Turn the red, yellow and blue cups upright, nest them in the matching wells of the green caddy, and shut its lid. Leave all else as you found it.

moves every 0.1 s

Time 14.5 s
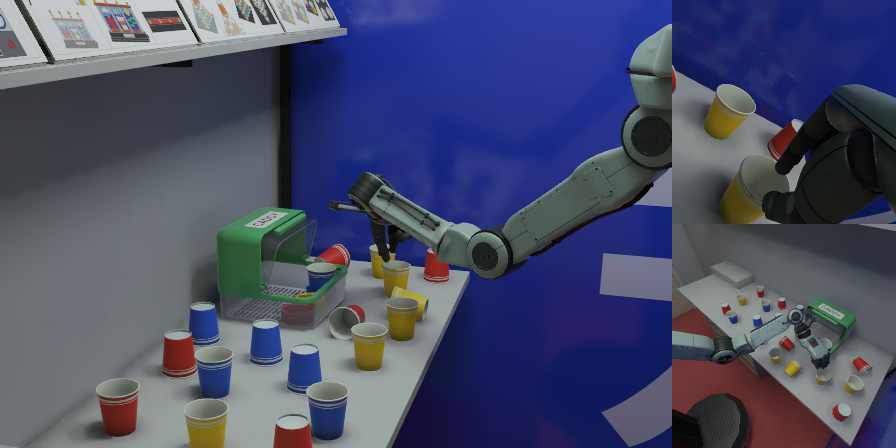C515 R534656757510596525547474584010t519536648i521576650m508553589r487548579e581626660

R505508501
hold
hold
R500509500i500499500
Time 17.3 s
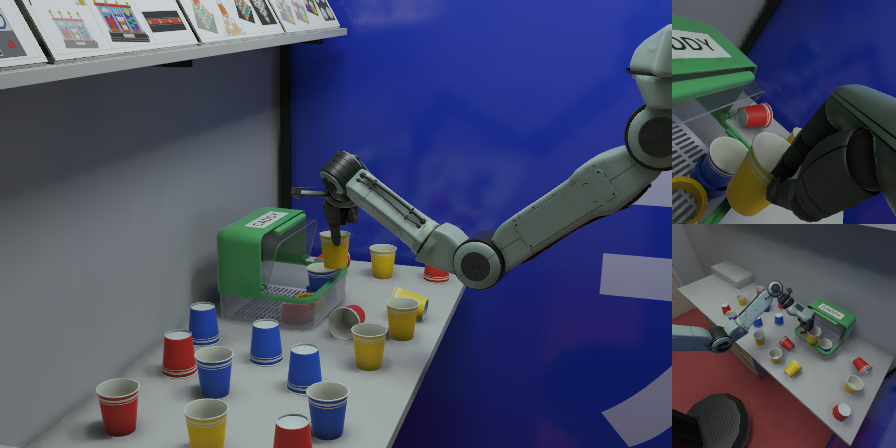C515 R501639728501596527508473596000t519547648i523561650m508553577r487549570e570626645

R467521502499495501500
R476517505500497501500r500502499
R484512505500498501500
R492506503
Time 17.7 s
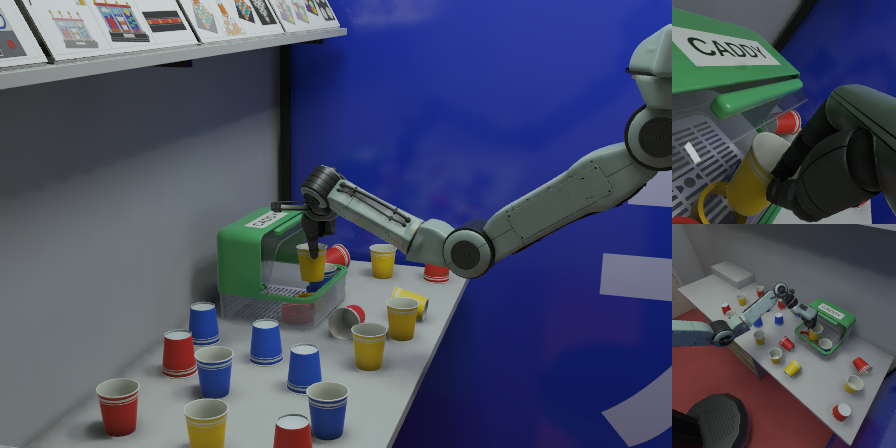C515 R487647729499597526501474597000t519547648i523561650m508554576r487552568e566621646

hold
R500500501
hold
R500501500501500501500
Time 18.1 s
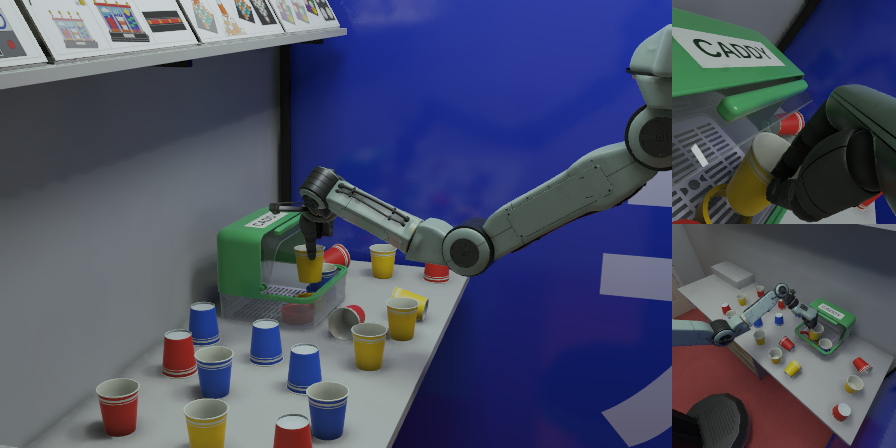C515 R486648729498597526501474597000t519547648i523561650m508554576r487552567e566620647

R501503499505499502500
R501507498508499502500
R501516498
R500524499
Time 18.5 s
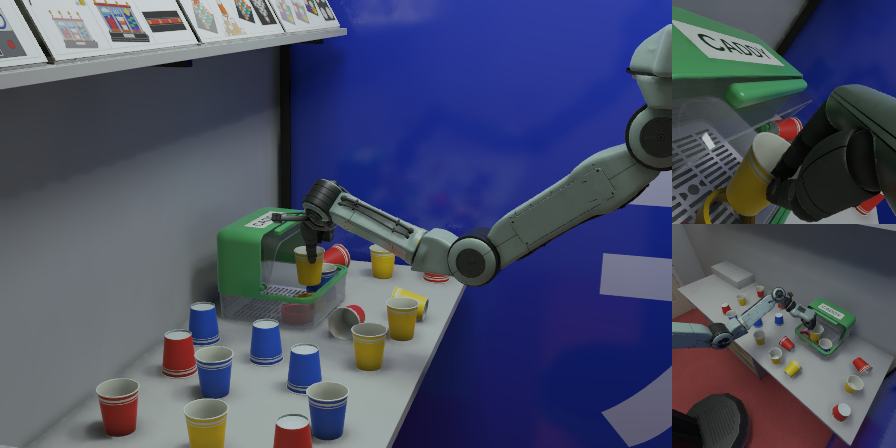C515 R487651729496594533501467594000t519547648i523561650m508554576r487552567e568625644

R500529500
R500528500
R500524500
R500518500
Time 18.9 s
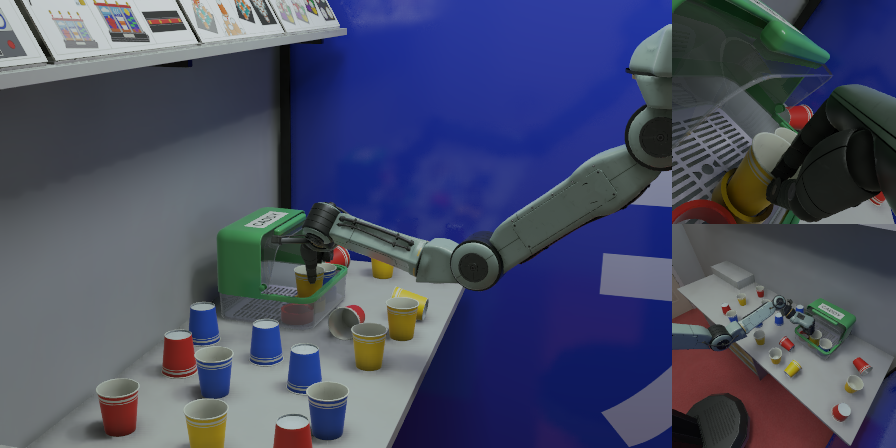C515 R486663729496594533501467594000t519547648i523561650m508554576r487552567e570626643

R501509500
R501503500
hold
hold
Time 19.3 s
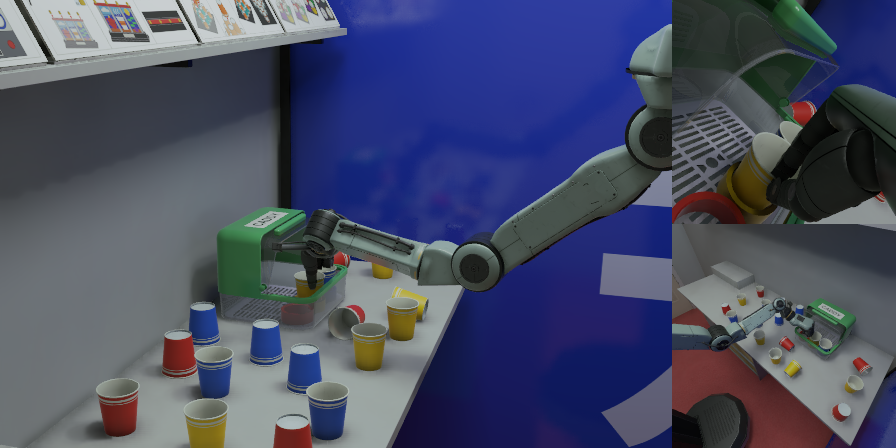C515 R487666729496594533501467594000t519547648i523561650m508554576r487552567e570627643

Rt502507498i501492498
R500501500t500502499i500497499
Rt500499500i500500499
R500500500i500502500
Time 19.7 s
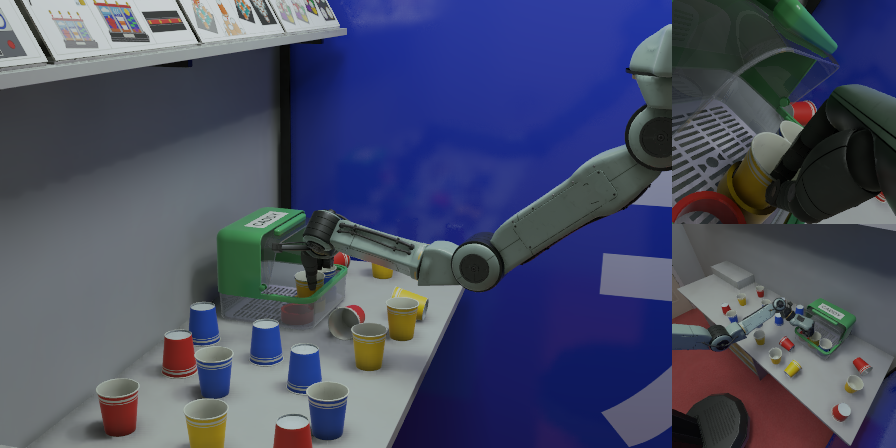C515 R487666729496594533501467594000t519545649i523560650m508554576r487552567e570627643

R500498501t500501499
Rt500501500i499505501
R500498501t500499499i499507500
R500496501t500495500i498517501m500499504r500498503
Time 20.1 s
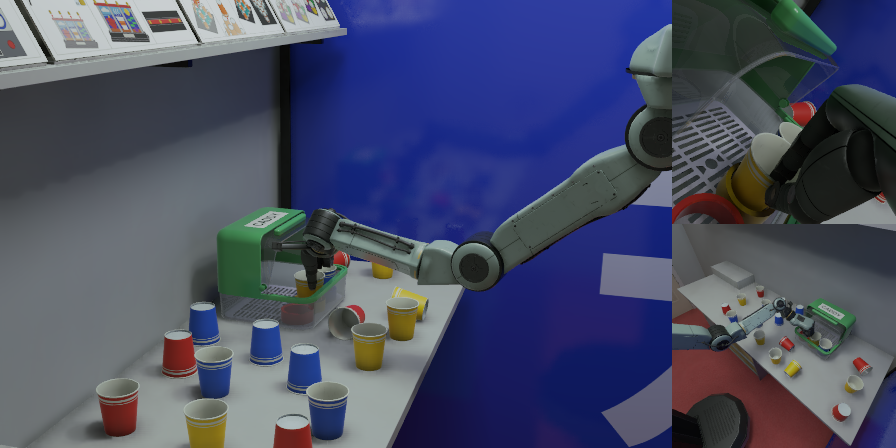C515 R487665729496594533501467594000t519543649i522562650m508554576r487552567e570626643

R500487500t500490499i498518498m500499507r500497507
R501478498t501493500i499511500m500497507r500497508
R506477495t500497500i499503500m500500507r500499507
R512482491m500500506r500500505
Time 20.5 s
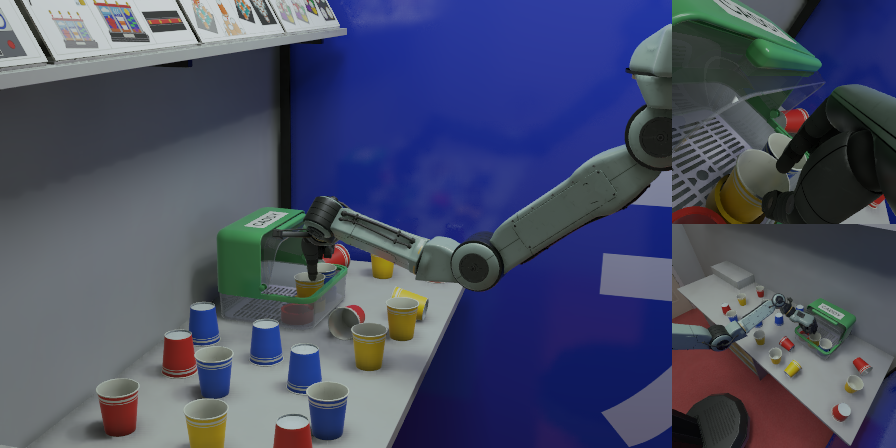C515 R488657729496594533501467594010t520535648i521578650m508551584r487549576e570627643

R522487484499500499500i500498500m499502504
R530490477m499500503r500500502
R536493472499500499500m500500502
R540495469498501499500
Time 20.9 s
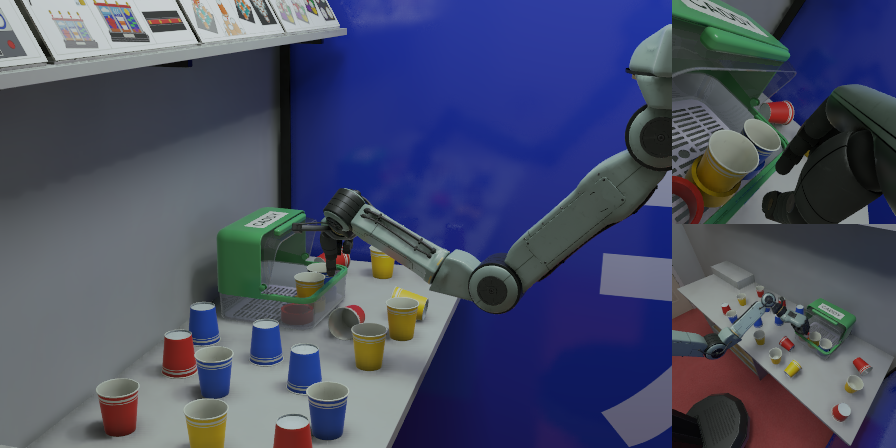C515 R500653719496595532500468595010t519536649i521576650m508552589r487549579e579637637

R544497466498501499500
R547500463498500499500
R549502462498500498500
R549503463497501498500
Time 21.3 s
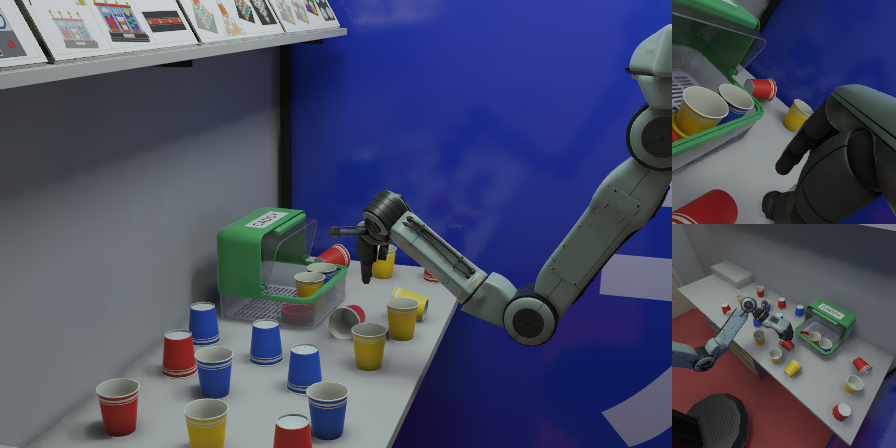C515 R520652703496595530500470595009t519536649i521576650m508552589r487549579e595649628

R545506467
R538511473498501498500
R528514480
R517515489498501499500
